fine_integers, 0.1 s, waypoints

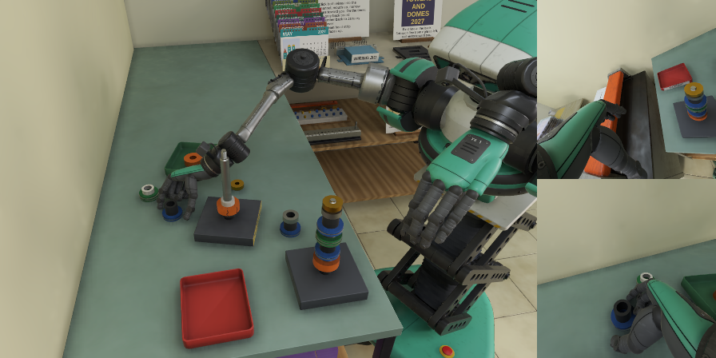R 731 -380 16, 57 25 -78, 41 -91 0, 46, tips 14 5 124, 15 88 126, 6 43 74, -10 40 66, -22 39 59. L 530 172 281, 0 0 -100, -100 0 0, 96, tips 15 12 123, 21 -106 124, 4 -106 125, -13 -107 122, -28 -104 102. Base. Camera 1006 396 691, -48 -65 -59, -80 60 -1
73121,-38013,1648,-27800,-6030,-9722,4592,1448,505,12413,1499,8846,12558,627,4347,7389,-995,4042,6554,-2157,3945,5903,52966,17153,28072,22217,-22208,-32,9600,1510,1200,12309,2107,-10566,12423,400,-10620,12530,-1251,-10690,12154,-2812,-10438,10221,0,0,0

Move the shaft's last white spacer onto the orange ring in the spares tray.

70323,-38423,5648,-27740,-6084,-9666,4814,1456,320,12410,1504,8998,12553,629,4385,7312,-996,4045,6572,-2136,3946,5905,52968,17140,28122,22213,-22213,-2,9600,1510,1200,12308,2107,-10566,12423,401,-10620,12530,-1251,-10690,12154,-2812,-10438,10221,-29,-20,-8
